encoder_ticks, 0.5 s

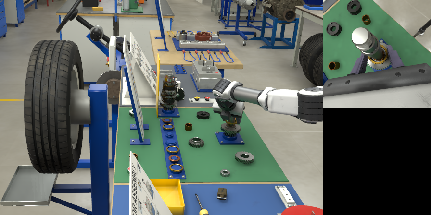R joints -49 94 100 113 52 61 70, 616 -178 89, -33 -56 -76, -86 51 0, 49. Torso joints 684. Base. Camera 1024 1284 748, -8 -92 -38, -100 7 4
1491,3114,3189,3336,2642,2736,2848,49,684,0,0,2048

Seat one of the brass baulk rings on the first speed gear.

1495,3099,3210,3329,2660,2725,2855,39,684,0,0,2048
